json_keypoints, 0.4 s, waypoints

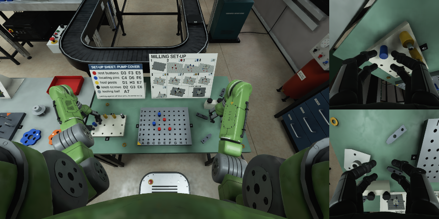R 438 -299 122, 0 0 -100, 0 100 0, 34, tips 18 -25 146, 18 25 147, -18 25 147, -18 -25 147. L 432 423 53, -22 -26 -94, 77 -64 0, 31, tips 18 23 146, 18 -24 146, -18 -23 147, -18 24 147. Base. Head 0 60. Camera 100 1 810, 50 0 -87, 0 -100 0
{"right": {"points": [438.7, -298.5, 241.5, 438.5, -325.4, 121.6, 438.5, -271.8, 121.5], "thumb": [18.4, -24.8, 146.4], "index": [18.4, 24.8, 146.8], "middle": [-18.4, 24.8, 146.8], "ring": [-18.4, -24.8, 146.8]}, "left": {"points": [458.4, 454.2, 166.2, 451.9, 406.4, 53.4, 412.8, 438.8, 53.4], "thumb": [18.3, 23.0, 146.3], "index": [18.4, -23.8, 146.1], "middle": [-18.4, -23.3, 146.9], "ring": [-18.4, 23.5, 146.8]}, "base": [0.0, 0.0, 0.000], "head": [-0.001, 1.046]}

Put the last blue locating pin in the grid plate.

{"right": {"points": [438.6, -298.6, 241.6, 438.4, -325.8, 121.6, 438.4, -271.7, 121.5], "index": [18.4, 25.2, 146.9], "middle": [-18.4, 25.2, 146.9], "ring": [-18.4, -25.2, 146.9]}, "left": {"points": [456.3, 454.3, 166.2, 446.9, 409.0, 53.5, 413.9, 435.8, 53.5], "thumb": [18.3, 19.0, 147.3], "index": [18.4, -19.8, 147.1], "middle": [-18.4, -17.3, 146.9], "ring": [-18.4, 18.5, 146.8]}, "base": [-0.1, 0.0, 0.000], "head": [-0.001, 1.045]}
